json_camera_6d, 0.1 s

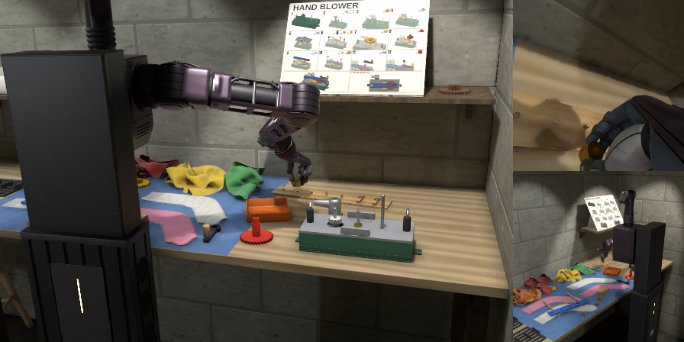R 130 35 1644, 3 95 29, 86 -18 47, 12, tips 12 26 104, 20 51 105, 5 49 105, -8 35 47, -18 36 43. Base. Camera 579, -4 -96 -29
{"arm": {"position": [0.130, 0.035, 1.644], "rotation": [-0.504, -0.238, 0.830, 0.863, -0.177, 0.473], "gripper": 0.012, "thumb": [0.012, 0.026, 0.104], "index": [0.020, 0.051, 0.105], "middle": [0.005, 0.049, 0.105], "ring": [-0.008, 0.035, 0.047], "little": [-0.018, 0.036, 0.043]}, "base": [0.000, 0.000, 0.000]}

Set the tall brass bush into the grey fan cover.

{"arm": {"position": [0.153, 0.033, 1.598], "rotation": [-0.485, -0.237, 0.842, 0.874, -0.170, 0.455], "gripper": 0.000, "thumb": [0.014, 0.041, 0.099], "index": [0.018, 0.043, 0.103], "middle": [0.005, 0.043, 0.103], "ring": [-0.008, 0.036, 0.047], "little": [-0.018, 0.035, 0.043]}, "base": [0.000, 0.000, 0.000]}
